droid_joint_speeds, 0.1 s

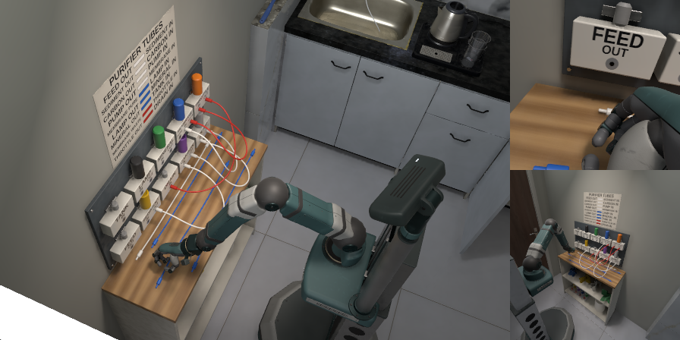R joints -21 46 107 -20 45, 631 258 846, 12 50 -86, 97 -23 0, 4, tips 17 33 107, 18 61 108, 6 44 74. Torso joints 625. Base. Camera 115 889 2517, 18 -57 -80, -92 -38 6

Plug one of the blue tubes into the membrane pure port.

[-0.08, 0.43, -0.27, -0.16, -0.01, 0.95, 0.000, 0.000, 0.000, 0.000, 0.000, 0.000, 0.000, 0.000, 0.000, -0.001, 0.000, 0.000, 0.00]
